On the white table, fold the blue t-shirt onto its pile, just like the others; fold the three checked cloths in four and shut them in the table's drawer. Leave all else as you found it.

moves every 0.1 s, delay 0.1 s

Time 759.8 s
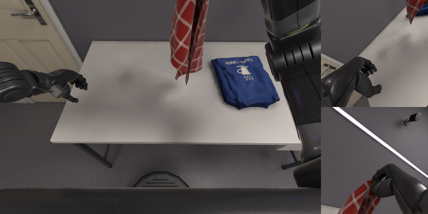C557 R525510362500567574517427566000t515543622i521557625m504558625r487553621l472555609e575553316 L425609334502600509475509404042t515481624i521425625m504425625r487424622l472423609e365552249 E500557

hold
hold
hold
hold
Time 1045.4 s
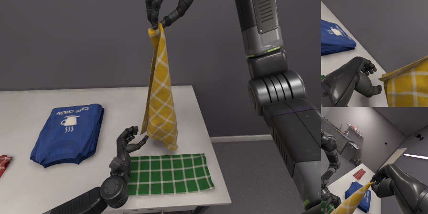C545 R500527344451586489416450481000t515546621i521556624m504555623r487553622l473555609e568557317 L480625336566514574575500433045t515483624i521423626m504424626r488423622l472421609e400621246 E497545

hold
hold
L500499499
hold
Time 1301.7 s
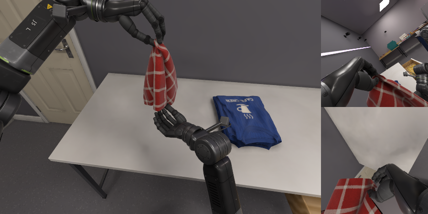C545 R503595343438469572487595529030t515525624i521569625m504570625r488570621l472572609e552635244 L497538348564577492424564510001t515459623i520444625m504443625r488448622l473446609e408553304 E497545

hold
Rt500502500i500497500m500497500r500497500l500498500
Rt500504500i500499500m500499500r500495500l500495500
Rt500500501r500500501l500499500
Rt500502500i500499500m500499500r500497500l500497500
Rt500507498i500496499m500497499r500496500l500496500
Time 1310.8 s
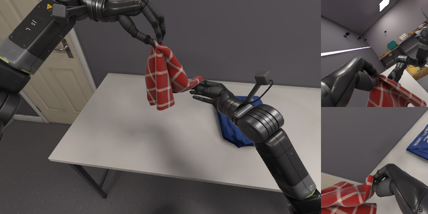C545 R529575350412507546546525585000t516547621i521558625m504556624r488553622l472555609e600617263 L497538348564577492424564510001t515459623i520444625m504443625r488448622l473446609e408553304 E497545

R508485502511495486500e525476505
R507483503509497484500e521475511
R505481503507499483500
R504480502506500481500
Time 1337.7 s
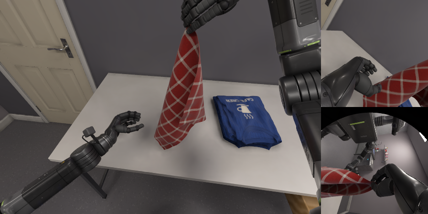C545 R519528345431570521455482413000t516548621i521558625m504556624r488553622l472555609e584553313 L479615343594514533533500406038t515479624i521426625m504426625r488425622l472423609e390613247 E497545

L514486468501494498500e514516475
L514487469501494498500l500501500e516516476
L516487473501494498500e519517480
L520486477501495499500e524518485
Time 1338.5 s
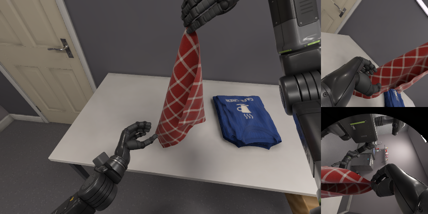C545 R519528345431569522455483412000t516548621i521558625m504556624r488553622l472555609e583553313 L494604324587510547548500412035t515477624i521428625m504427625r488426622l472424609e406626234 E497545

L533487491501496499500e545516500
L531488492501496500500e543513501
L519492495500497500500e528507501
L507497497i501500500
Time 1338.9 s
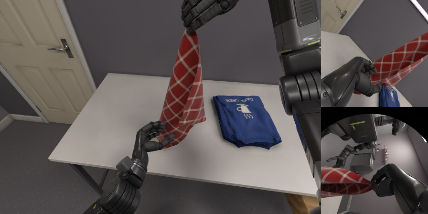C545 R519528345431569522455483412000t516548621i521558625m504556624r488553622l472555609e583553313 L507599321585509553553500415036t515479624i520428625m504428625r488427622l472425609e424633234 E497545

hold
hold
hold
hold
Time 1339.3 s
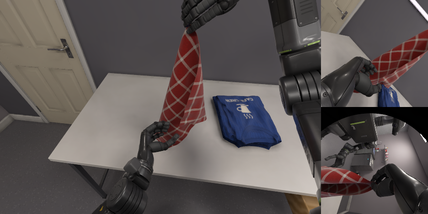C545 R519528345431569522455483412000t516548621i521558625m504556624r488553622l472555609e583553313 L509599320584509554554500416036t515479624i521428625m504428625r488427622l472425609e427634233 E497545

hold
L499500500
L498500500
hold
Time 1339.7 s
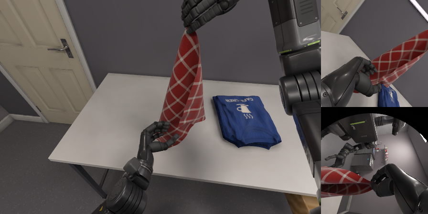C545 R519528345431569522455483412000t516548621i521558625m504556624r488553622l472555609e583553313 L508599320584509554554500416036t515479624i521428625m504428625r488427622l472425609e426634233 E497545

hold
hold
hold
hold
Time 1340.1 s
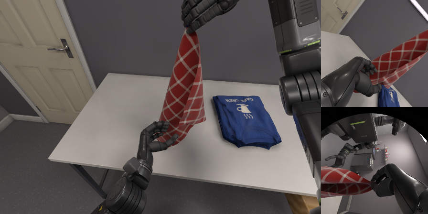C545 R519528345431569522455483412000t516548621i521558625m504556624r488553622l472555609e583553313 L508599320584509554554500416036t515479624i521428625m504428625r488427622l472425609e426634233 E497545

hold
hold
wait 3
L504499503500501500500t500498500i500501500r500501500l500501500
L509499506t500493499i499503500m500501500r500502500l500503500
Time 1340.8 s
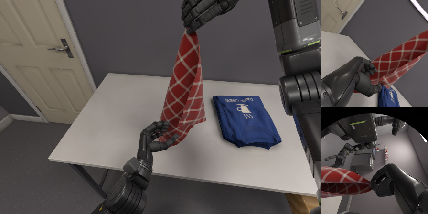C545 R519528345431569522455483412000t516548621i521558625m504556624r488553622l472555609e583553313 L508599320584509553554500416036t515479624i521428625m504428625r488427622l472425609e426634233 E497545

R499499499 L512498508500502500500t500499500i499500500m500500501r500502500
L512499508500502500500t500495499i500503500m500502500r500503500l501502500
L511499509500502500500t500500501i500501500
L511499508500502500500t500499500r500502500l500502500
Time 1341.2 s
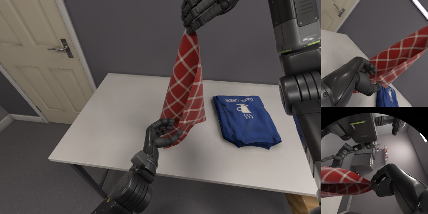C545 R519528345431569522455483412000t516548621i521558625m504556624r488553622l472555609e583553313 L513599324585509551552500414030t515474624i521430625m504429625r488430622l473428609e429634238 E497545

L511498508500502500500t500494499i500504499m500503499e506499515
L510498507t500499500i500501500m500501500e505499514
L506498504500501500500t500494499i500503500m500501500e503499508
L502499501t500503501i500499501m500501501e501500503
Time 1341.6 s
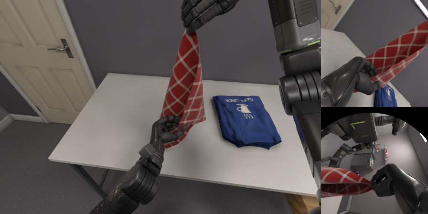C545 R519528345431569522455483412000t516548621i521558625m504556624r488553622l472555609e583553313 L518598327586509550550500413025t515471624i521433625m504431625r488431622l472429609e432634243 E497545

hold
Lm500501500
hold
hold
hold
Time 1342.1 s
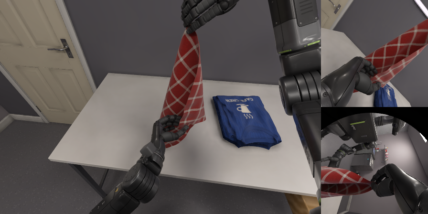C545 R519528345431569522455483412000t516548621i521558625m504556624r488553622l472555609e583553313 L518599328587509549549500413026t515474624i521432626m504432625r488431622l472429609e433634244 E497545

hold
Lt500498500i500502500r500503500l500503500
Lt501492499i500505499m500502500
Lt500495500i500505500m500505500r500504500l500505500
Lr500504500
Lt500496499i500503499m500501499
Lt500501500i500501500m500501500r500501500
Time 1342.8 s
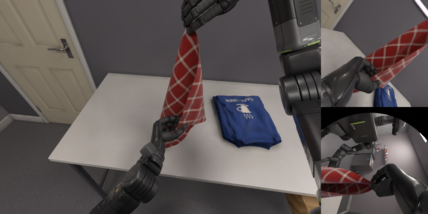C545 R519528345431569522455483412000t516548621i521558625m504556624r488553622l472555609e583553313 L518599328587509549549500413017t515468624i521437626m504436625r488436622l472434609e433634244 E497545

Lt500501500m500499500r500503500l500503500
Lt500497499i500502500m500501500
Lt500499500i500502500m500502500
Lt500499500m500501500
Lt500493498i500505498m500502499
Lt500501500i500501500m500500501
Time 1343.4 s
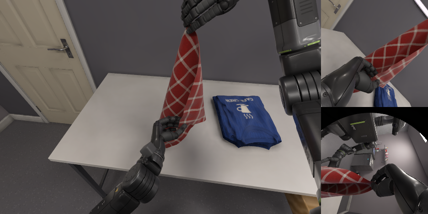C545 R519528345431569522455483412000t516548621i521558625m504556624r488553622l472555609e583553313 L518599328587509549549500413012t515466624i521440625m504438625r488440622l472438609e433634244 E497545

Lt500496499i500503499m500501500
Lt501492497i500505498m500503499
Lt500502501i500499500m500501500
Lt500499500i500500501m500501500r500505500l500505500
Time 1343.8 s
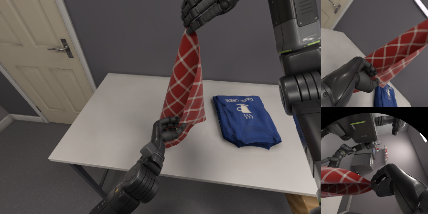C545 R519528345431569522455483412000t516548621i521558625m504556624r488553622l472555609e583553313 L518599328587509549549500413004t516461622i521445624m504439625r488440622l472438609e433634244 E497545

Lt501493498i500504499m500502499
Lt501487495i500508497m500504498l501504500
Lt499505502i500498501m500501501r500499500l501499500
Lt499504502m500498502r500501500l500501500
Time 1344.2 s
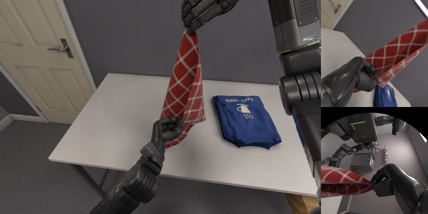C545 R519528345431569522455483412000t516548621i521558625m504556624r488553622l472555609e583553313 L518599328587509549549500413000t516458622i521445624m504442624r488445622l472443609e433634244 E497545

Lt500497499i500503499m500499500
Lt501486495i500509497m500504498r500503500l500503500
Lt501489496i500507498m500504499
Lt500507502i500497501m500502501r500505500l500505500
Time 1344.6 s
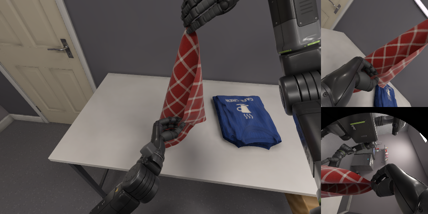C545 R519528345431569522455483412000t516548621i521558625m504556624r488553622l472555609e583553313 L518599328587509549549500413000t515458622i521445624m504442624r488446622l472444610e433634244 E497545

Lm500502502r500505500l500506500
Lm500503501r500505500
Lm500505500
Lm500505500r500502500
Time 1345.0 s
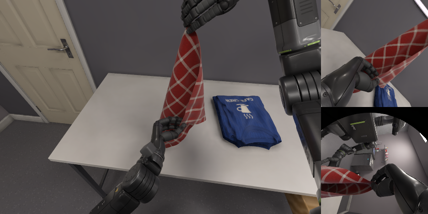C545 R519528345431569522455483412000t516548621i521558625m504556624r488553622l472555609e583553313 L518599328587509549549500413004t515464624i521443625m504446625r488451622l472450610e433634244 E497545

Lm500505500l500501500
Lt500499500i500501500m500500499r500499500l500499500
Lt501491498i499505499m500501499
Lt501484495i499508497m500502498
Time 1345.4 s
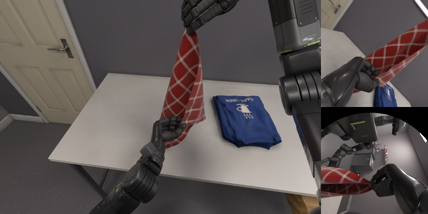C545 R519528345431569522455483412000t516548621i521558625m504556624r488553622l472555609e583553313 L518599328587509549549500413002t515464624i521443625m504451625r488453622l472451610e433634244 E497545

Lt501483494i499509497m500504498
Lr500501500l500501500
Lm501505498
Lt501487495i500508497
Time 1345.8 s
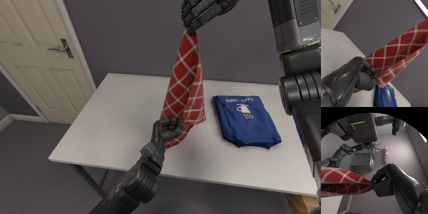C545 R519528345431569522455483412000t516548621i521558625m504556624r488553622l472555609e583553313 L518599328587509549549500413000t516458623i520446625m504451625r488452622l472450610e433634244 E497545

hold
hold
hold
hold
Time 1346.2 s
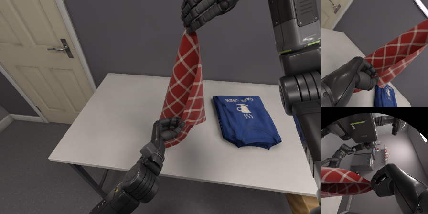C545 R519528345431569522455483412000t516548621i521558625m504556624r488553622l472555609e583553313 L518599328587509549549500413000t516458623i521446625m504451625r488453622l472451610e433634244 E497545

hold
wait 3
R500499499497507499500 L499499499500501500500
R501500500495514499500 L498498500
R503500500494518499500 L497497501501502500500
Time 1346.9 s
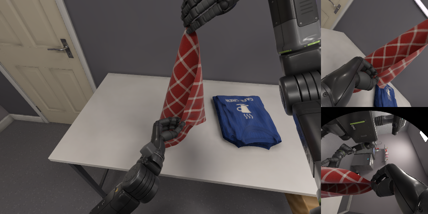C545 R519528345432570523452482414000t516548621i521558625m504556624r488553622l472555609e584553313 L518599328587509549549500413000t516458623i521446625m504451625r488453622l472451610e432634244 E497545

R503500501494518499500 L497497501
R502500501493518499500 L497498501500502500500
R502501501493518499500 L496498501
R502500500494517499500 L496498501500502500500
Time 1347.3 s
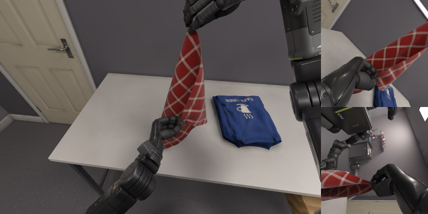C545 R521529346441574533432476431000t516548621i521558625m504556624r488553622l472555609e590556310 L517598328588509547547500412000t516458623i521446625m504451625r488453622l472451610e430633246 E497545

R501500500494517499500 L496498500500502499500
R501500501494518499500 L497498500500502499500
R502500501494518499500 L497498501500502500500
R502499501494518499500e514495492 L497498501
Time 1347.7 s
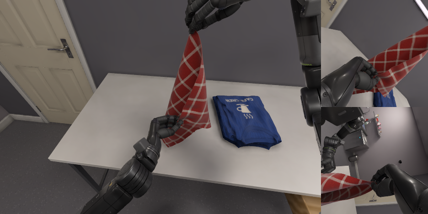C545 R522530347451578539417472452000t516548621i521558625m504556624r488553622l472555609e596557307 L516598329589508544544500410000t516458623i521446625m504451625r488453622l472451610e428632247 E497545

R502500502493517499500 L496498501500501500500
R502500502493517499500 L496498501500502500500
R502501502494518500500 L495497503
R502501502495518501500 L493497505500503501500
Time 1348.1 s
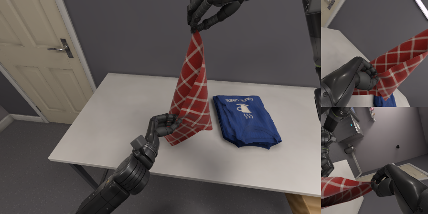C545 R524530349463583542407469478000t516548621i521558625m504556624r488553622l472555609e600555305 L515597330590509542542500409000t516458623i521446625m504451625r488453622l472451610e425631249 E497545

R502502503495517503500 L492497506499503502500
R503503504495517504500 L491496507499504502500
R504504505495518505500 L491496508499504502500
R504504504495518504500 L490496509500504503500
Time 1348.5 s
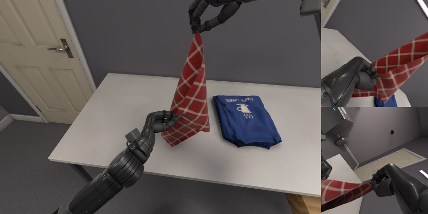C545 R526532351471585544406466504000t516548621i521558625m504556624r488553622l472555609e605555302 L513596332592511538538500408000t516458623i521446625m504451625r488453622l472451610e420628254 E497545

R504503504495518504500 L490496509500503503500e480485516
R503503504495518504500 L489496508499503502500
R503503505495518505500 L490495508499504502500
R503504505495517504500 L490496508499504503500
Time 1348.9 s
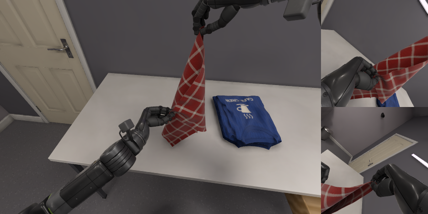C545 R528534353477587544413461530000t516548621i521558625m504556624r488553622l472555609e608555299 L509595336593515534534501406000t516457623i521446625m504451625r488453622l472451610e412623260 E497545

R504504505495517504500 L490495509499504503500
R504503504495518504500 L490496509499504502500
R504503504496518504500 L489495509500504503500
R504503505496518504500 L487494510500503505500
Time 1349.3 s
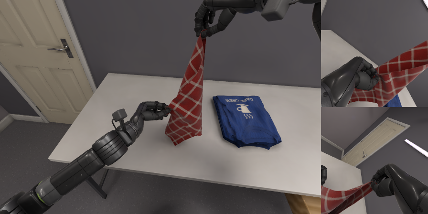C545 R530536355482589543425459553000t516548621i521558625m504556624r488553622l472555609e609555298 L505594340594518528528500404000t516457623i521446625m504451625r488453622l472451610e405617266 E497545

R503505506496517504500 L485491512501503507500
R502506507497516504500 L482488515502503511500
R502506508498515504500e498498502 L479485518503503516500
R501507509498515504500e497498503 L477483519504503519500
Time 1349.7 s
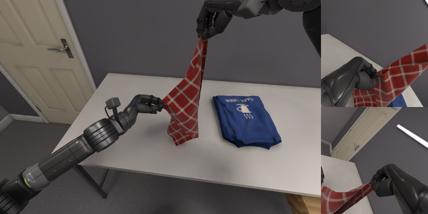C545 R532538358487590542443459571000t516548621i521558625m504556624r488553622l472555609e609554298 L500591345593527524524504403000t517457623i521446625m504451625r488453622l472451610e397607272 E497545

R502506509498515504500 L478483519504503518500
R502507508499515504500 L477483520504503518500
R502506508499515504500 L478483520504503519500e486456513
R501507509498515504500 L478484519504502519500m500505498e489459511
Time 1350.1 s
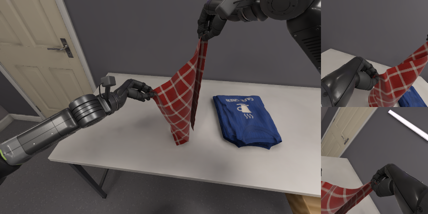C545 R533541362490590542462458582000t516548621i521558625m504556624r488553622l472555609e608553299 L491586353584549522518515403000t517457623i521446625m504451625r488453622l472451610e389588280 E497545

R502507509498515504500 L478483519505502519500
R501508509498515503500 L479483520504503519500
R501507509499513503500 L481481521504503519500t501487495
R501507510499509502500 L483479521504503518500i499509497
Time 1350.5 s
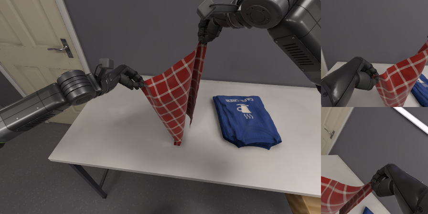C545 R534545366494591541483459589000t516548621i521558625m504556624r488553622l472555609e604554302 L481581362570568523509524403000t516457623i521446625m504451625r488453622l472451610e386574284 E497545

R501508511498505500500 L486478521504503518500
R501509511498504499500 L487476523505503519500m500505498
R501509510498503500500 L489476523505502519500
R501509510498503500500 L488476523505502518500
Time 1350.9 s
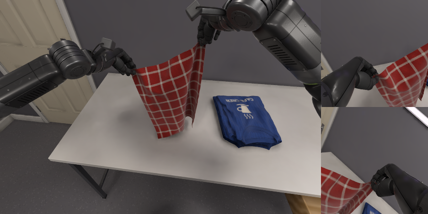C545 R535549371497592539492461592000t516548621i521558625m504556624r488553622l472555609e601555304 L474573371551582525498530405000t517456623i521445625m504452625r488453622l472451610e388562289 E497545

R501508511498503500500 L489476522504503518500t501487494i500510496m501505497
R500507511499503500500 L489477522504503518500
R499508511499502500500 L488476523505502519500
R500508510499502500500 L488477523505502519500t500487495e517476511
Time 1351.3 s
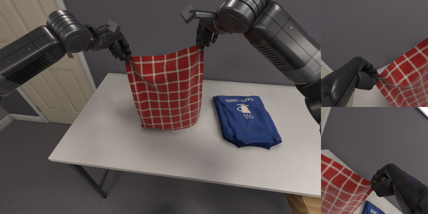C545 R535553376498593536496464593000t516548621i521558625m504556624r488553622l472555609e599556305 L469564381530591528485534407000t517456622i522446625m504453625r488453622l472451610e394553294 E497545

R501507510498503500500 L489479520504502517500e517477510
R501504506 L494485512503502511500
L497494504
L499498499
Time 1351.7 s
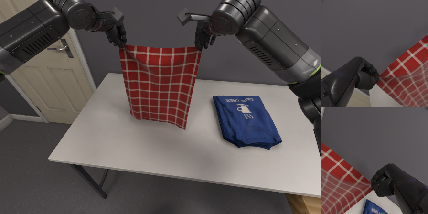C545 R535556380500594534499466594000t516548621i521558625m504556624r488553622l472555609e596557306 L464556389510594533475534409000t517455623i522445625m504453625r488453622l472451610e400544298 E497545

hold
hold
hold
hold
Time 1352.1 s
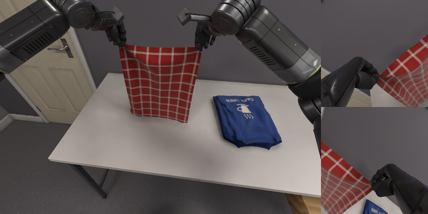C545 R535556380500594534499466594000t516548621i521558625m504556624r488553622l472555609e597557307 L463556390509594533475534410000t517455623i522445625m504453625r488453622l472451610e400544298 E497545

hold
hold
hold
hold
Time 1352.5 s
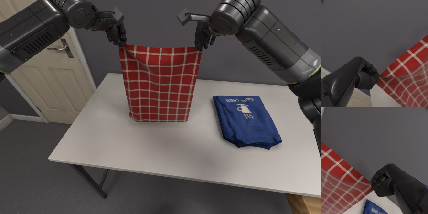C545 R535556380500594534499466594000t516548621i521558625m504556624r488553622l472555609e597557306 L463556390509594533475534410000t517455623i522445625m504453625r488453622l472451610e400544298 E497545

hold
hold
hold
hold
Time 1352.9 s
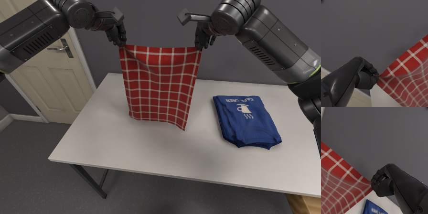C545 R535556380500594534499466594000t516548621i521558625m504556624r488553622l472555609e597557307 L463556390509594533475534410000t517455623i522445625m504453625r488453622l472451610e400544298 E497545

hold
hold
hold
hold
